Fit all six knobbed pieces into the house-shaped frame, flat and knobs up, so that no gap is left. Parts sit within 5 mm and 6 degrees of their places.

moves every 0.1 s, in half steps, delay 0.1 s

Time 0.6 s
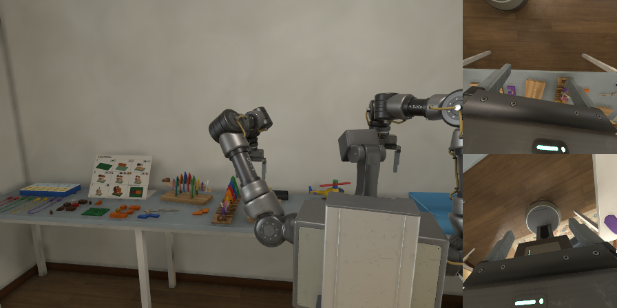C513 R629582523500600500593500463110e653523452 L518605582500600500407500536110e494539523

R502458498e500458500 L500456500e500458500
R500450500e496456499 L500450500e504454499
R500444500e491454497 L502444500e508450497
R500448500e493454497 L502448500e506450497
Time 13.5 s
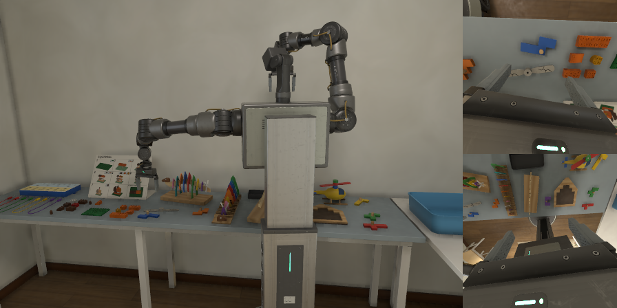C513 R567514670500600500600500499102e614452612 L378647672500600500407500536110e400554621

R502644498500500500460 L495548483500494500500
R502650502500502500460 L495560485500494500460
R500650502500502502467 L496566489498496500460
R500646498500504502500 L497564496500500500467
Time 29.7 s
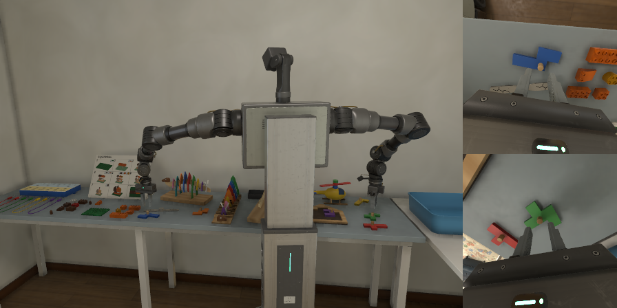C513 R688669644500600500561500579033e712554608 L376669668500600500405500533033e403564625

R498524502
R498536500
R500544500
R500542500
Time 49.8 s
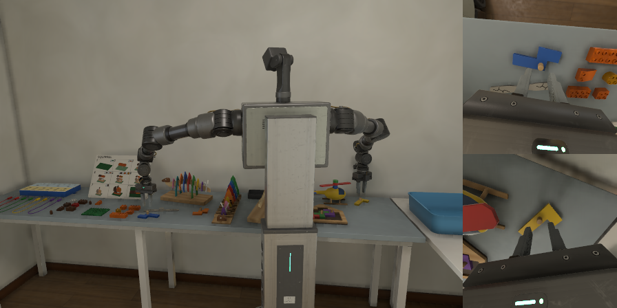C513 R696668702500600500594500534033e689564652 L376669668500600500405500533033e403564625

R500504500
R500510500
R500526498
R498538498
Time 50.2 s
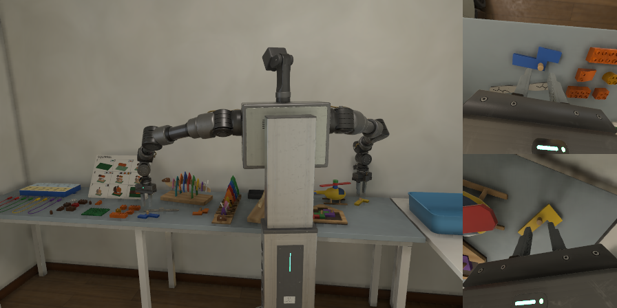C513 R696670702500600500594500534033e688565652 L376669668500600500405500533033e403564625

R498544500
R500542502
R500530500
R502516500
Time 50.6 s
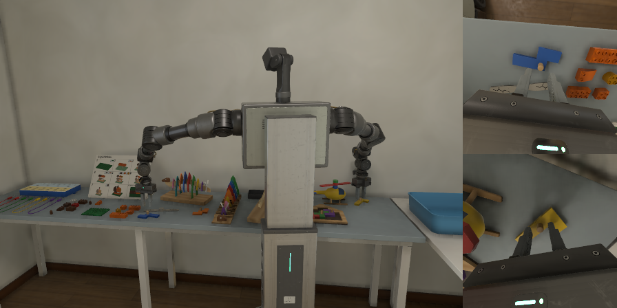C513 R695678702500600500594500534033e684571654 L376669668500600500405500533033e403564625

R500506500
hold
hold
R500500500500500500467
hold
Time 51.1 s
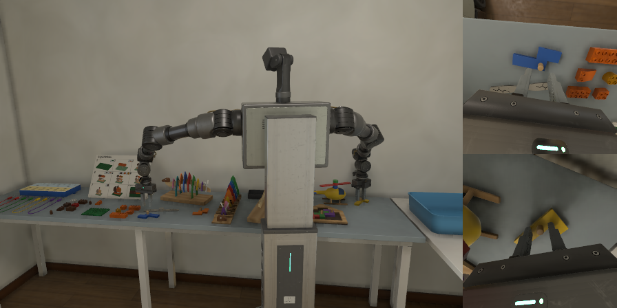C513 R695680702500600500594500535033e683573654 L376669668500600500405500533033e403564625

hold
hold
hold
hold
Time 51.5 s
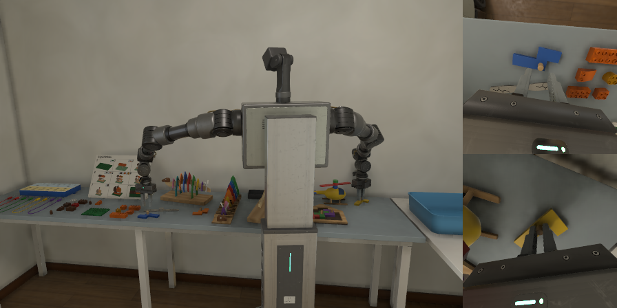C513 R695680702500600500594500535013e683573654 L376669668500600500405500533033e403564625

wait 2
L500504500
L500510500
L498524498
L498536498
L498544500
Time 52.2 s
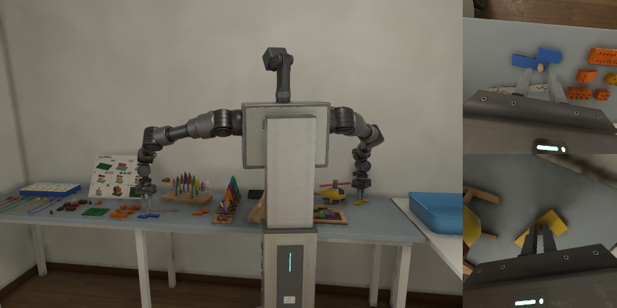C513 R695680702500600500594500535013e683573654 L376672668500600500405500533033e404568626

L498542500
L500530500
L500516498
L500504500
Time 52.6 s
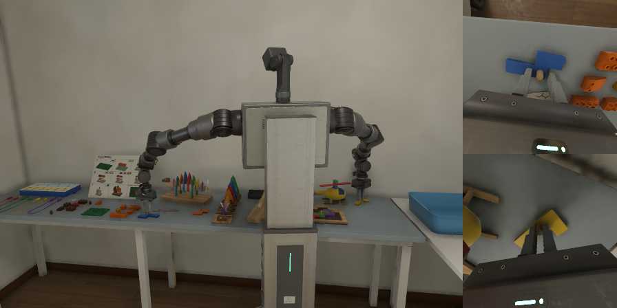C513 R695680702500600500594500535013e683573654 L376679668500600500406500533033e407572629

hold
hold
L500500500500500500467
hold
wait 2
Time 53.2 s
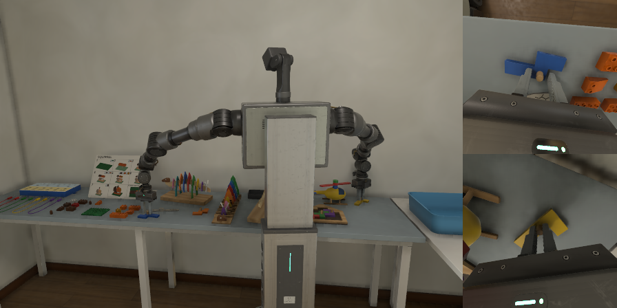C513 R695680702500600500594500535013e683573654 L376680668500600500405500533033e407573629

hold
hold
hold
hold
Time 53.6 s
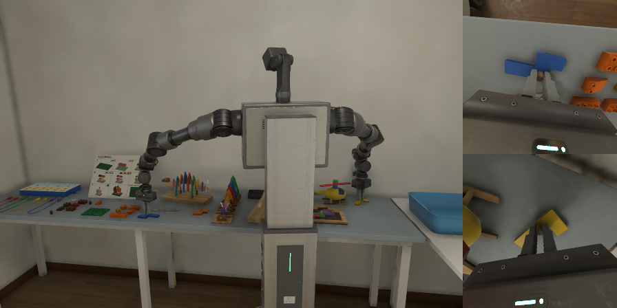C513 R695680702500600500594500535013e683573654 L376680668500600500405500533012e407573629

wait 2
R500478500 L502476500
R500454500e525458490 L506450501500504500500
R502428498 L522426500500514500500
R499412494500498500500 L547418502500526500500
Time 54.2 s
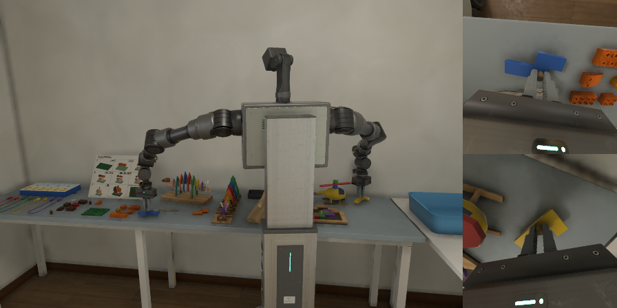C513 R695674702500600500594500535013e686569653 L377673668500600500406500535012e405569627

R493398483500486500500 L582416506500544500500
R482392468500472500500 L611424510500562498500
R469394446498452500500 L632434510500572498500
R455402426498432500500 L635442510500576498500
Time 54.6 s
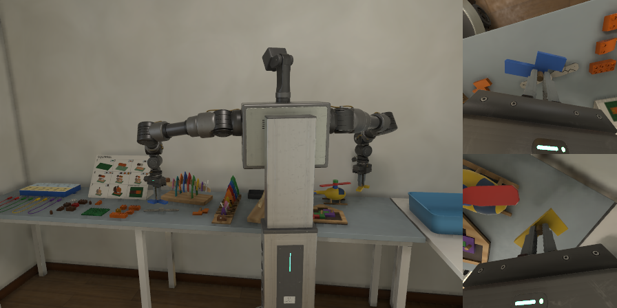C513 R692650696501600501586499552013e698552643 L398656670500600500428499569012e399556617

R440416411498416500500e545444430 L640450511500578500500
R427426403498406502500 L644452512500580500500
R415444407498402502500 L646456512498580498500
R405462419498400500500 L644462512498580498500e527496575
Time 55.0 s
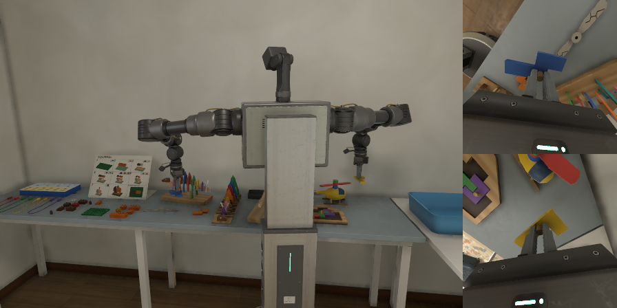C513 R678635678500600501539499592013e706543629 L427645672500600501475499597012e400555623

R393476441498400500500 L647466516498580498500e536480593
R383486467498398500500e471490556 L647468516498580498500e546464606
R376494499498398500500e447478592 L648472513498582498500e567454621
R377502529498398500500e428474614 L648476511500582500500e585448630
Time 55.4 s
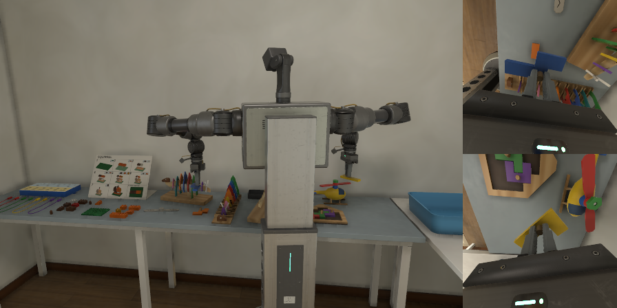C513 R655631670500600501470499595013e701541638 L457639674500600500531500595012e410549643

R386508558498398500500e412482616 L648480513500582500500e601448631
R399512576498400500500e410492604 L648484513500582500500e614464621
R411514586500402502500e410498590 L646490512498582498500e625484603
R420512591500406502500 L646494510500580498500e625496590
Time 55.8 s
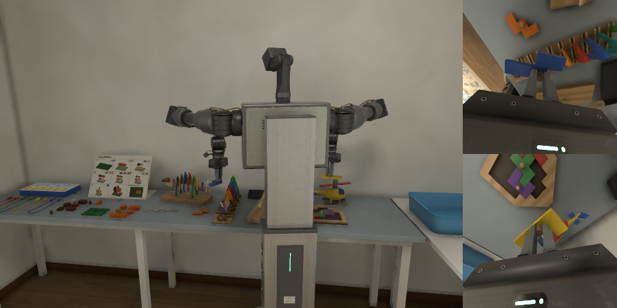C513 R636633682500600499420501560013e687538656 L483636677499600500574500567012e427542663

R435512582500416502500 L629496509500570498500e618500571
R451512569502432500500 L605498507500558500500e604502553
R471512545502456500500 L566500505500536500500e564504530
R484508523502476500500 L537500502500520498500e537500514
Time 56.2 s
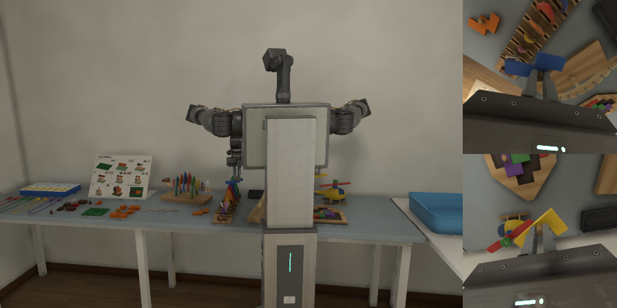C513 R624636698500600499400500509013e671538669 L507635679499600500597501526012e451541678

R493504507 L512502500e511502502
hold
L498502498500500500500
L500496502
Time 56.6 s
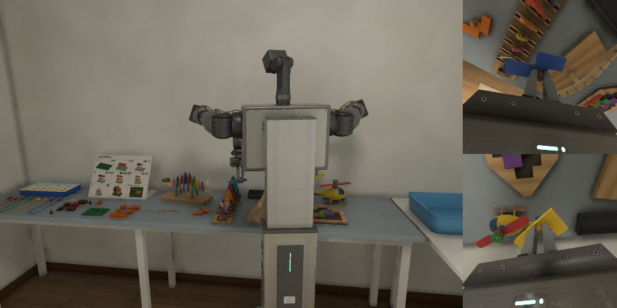C513 R623636700500600500400500503013e668539671 L510635679500600500598500521012e455541680

hold
hold
B500500499
B498500493
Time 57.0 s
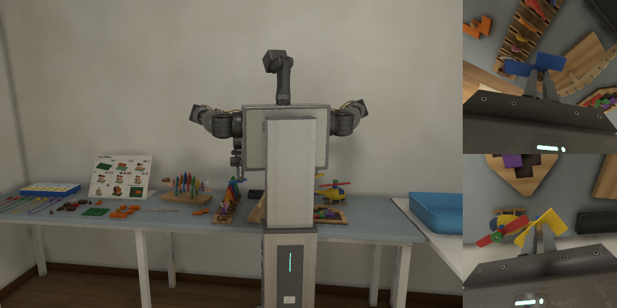C513 R623637700500600500400500503013e668539671 L510635679500600500598500521012e455541680

B495500481
R504500497 B491500466
R505498495500500502500 B488501452
L506496497 B485501442
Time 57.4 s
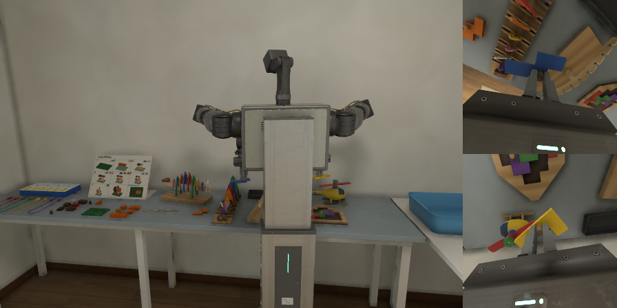C513 R631637693501600500401501510013e673539663 L517636679500600499599500514012e461541683

R504498497 B482501434
R502500498 B481501429
L500500498 B480501424
B480501424
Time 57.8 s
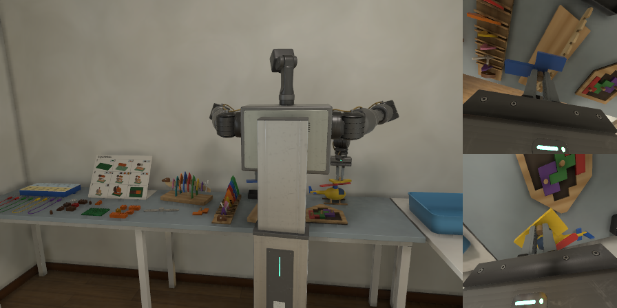C513 R653637667500600500404500530013e688539632 L539635677500600500600500494012e483541691

B481501427
B482501431
B484501438
B487501450
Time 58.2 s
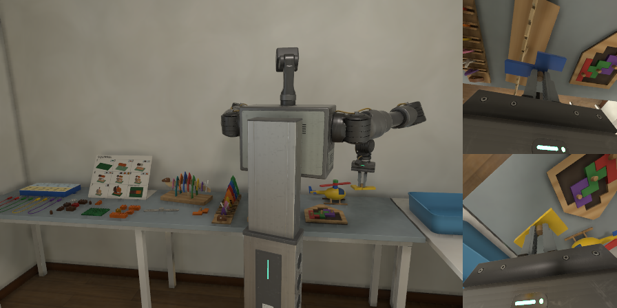C513 R670637636499600500413499549013e696539593 L560635669500600500596500473012e509541696

L496500503 B490501461
R499500504 B493500475
R499500504 B497500489
R497500505 L496500503
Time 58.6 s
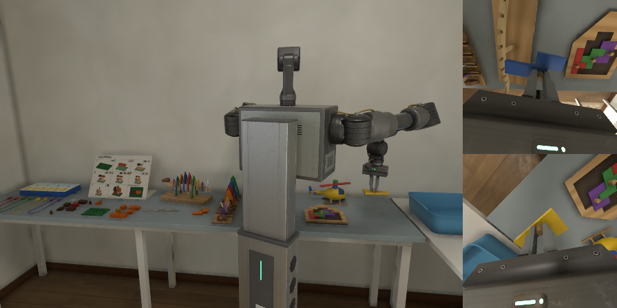C513 R675637620500600500418499558013e697539570 L570635664500600500593500464012e524541696

hold
hold
hold
hold
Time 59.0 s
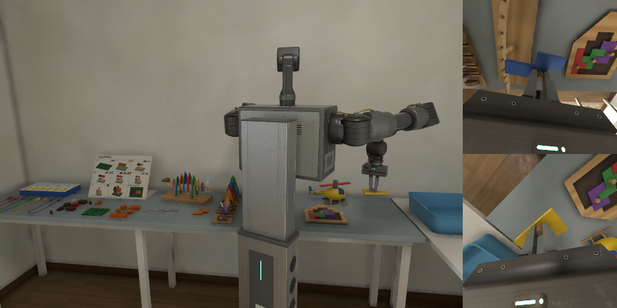C513 R675637621500600500418500558013e697540571 L569635665500600500593500464012e524541696

R507518495500506500500 L507500495
R516540489500512500500 L517504491500498500500
R537560478500526500500 L541514479500496500500
R553570467500536500500 L571524464500494500500
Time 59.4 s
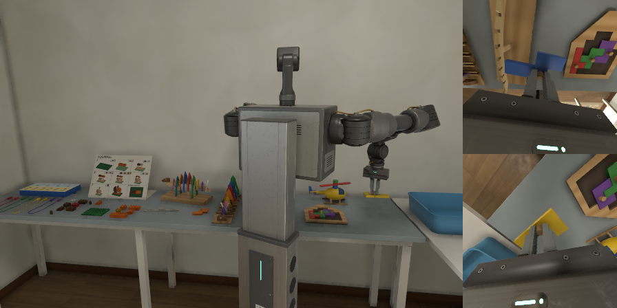C513 R677642619500600500422500562013e698542571 L571636664500600500594500465012e526542695

R555576464500538500500 L599538449500492500500
R543574468502532500500 L614550440500490500500
R526564483502520498500 L617562438502488500500e621554437
R509550494 L615566438502488498500e616552428
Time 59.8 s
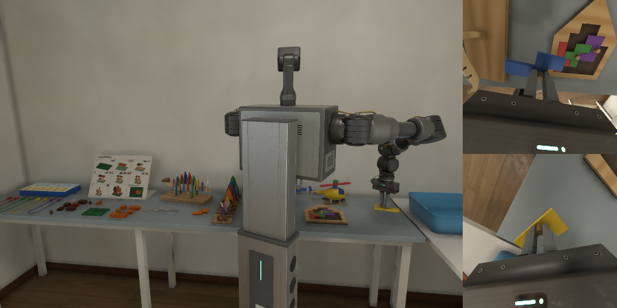C513 R687657613499600500439499580013e700552564 L592645653499600499596501470012e545549689

R500526500 L616568440502490498500
R498508500500500500500 L614570440500490498500
L604568446500490498500
L588562455502492498500
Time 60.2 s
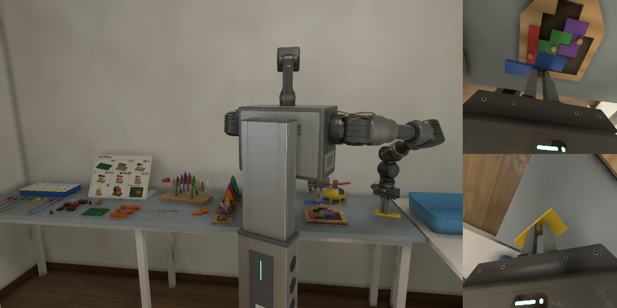C513 R688662613500600500441500581013e700557564 L615659641499600499597501478012e568560672

L558550470502494498500
L530538485
L510522498
L502508500
